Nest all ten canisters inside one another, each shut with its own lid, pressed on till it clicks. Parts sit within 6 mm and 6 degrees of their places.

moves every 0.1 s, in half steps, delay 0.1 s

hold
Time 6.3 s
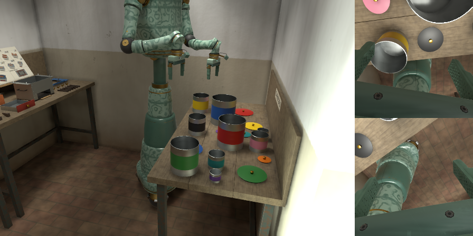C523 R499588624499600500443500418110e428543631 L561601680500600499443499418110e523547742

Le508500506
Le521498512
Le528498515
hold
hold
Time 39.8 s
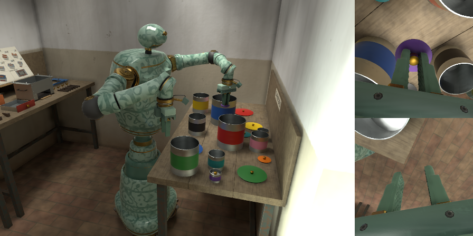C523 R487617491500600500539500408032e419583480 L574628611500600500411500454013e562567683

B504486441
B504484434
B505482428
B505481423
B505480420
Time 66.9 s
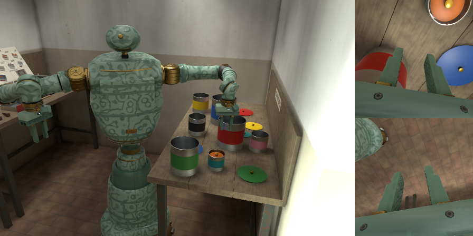C523 R365617476500600500460500409032e311584519 L563632540501600500400501500033e569576611

L558470589e473502580
L561486592
L561496595
L561500595
L560500594e464510558
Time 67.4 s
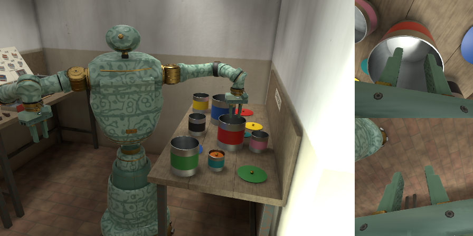C523 R365617476500600500460500409032e311584519 L579626564500600499400500500033e561576632

L560500594e465516552
L560500594e470512541
L560500594e473510534
L559504592e476514528
L555510585e483520518
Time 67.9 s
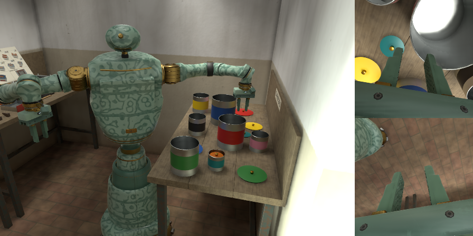C523 R365617477500600500460500409032e311583519 L595626589500600499400500500033e552579646

L545532570e488524512
L533560553e489530508
Re501502498 L524584538e493540501
L520598529e492546498
L516604523e494548495
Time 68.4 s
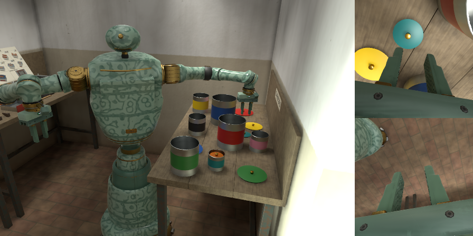C523 R365617476500600500460500409032e311584519 L605644605500600500400500500033e548589649

L513600519500500500500e495544491
L509582513e498534490
L507560508501500498500e500524491
L503532504e500514496
hold
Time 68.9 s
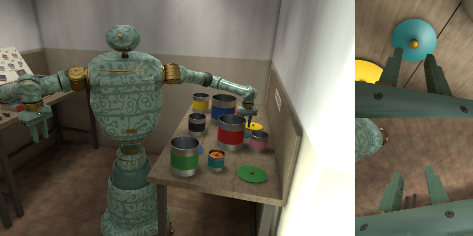C523 R365617476500600500460500409032e311583519 L608662608500600500400500500033e547596647

hold
hold
L502516496
L501532494
L501538494
